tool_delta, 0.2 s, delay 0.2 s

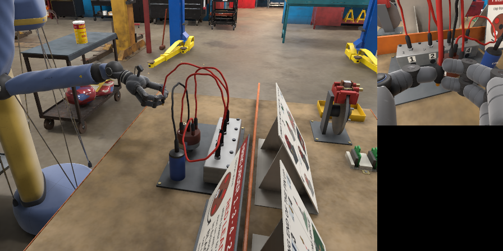R -107 496 1135, 82 34 -46, -50 5 -86, 6, tips 0 -16 158, 15 12 159, -15 13 160. Base. Camera 686, 0 48 88, 100 1 0

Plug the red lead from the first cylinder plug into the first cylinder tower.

R514519585484514499494t500514491i500487493m500486493 B500500500
